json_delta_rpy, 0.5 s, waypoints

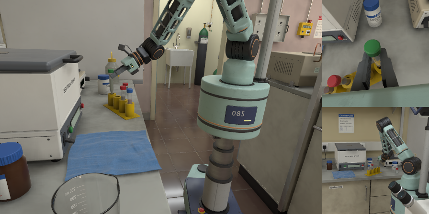R 213 -607 126, 31 -79 -53, -93 -37 0, 15. Camera 1068 -389 311, -94 1 -34, -1 100 4

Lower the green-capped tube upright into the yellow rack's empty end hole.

{"arm": {"position": {"x": 0.9, "y": 0.1, "z": -14.9}, "rotation": {"roll": 0.0, "pitch": 0.0, "yaw": -0.1}, "grip": 0.11}}
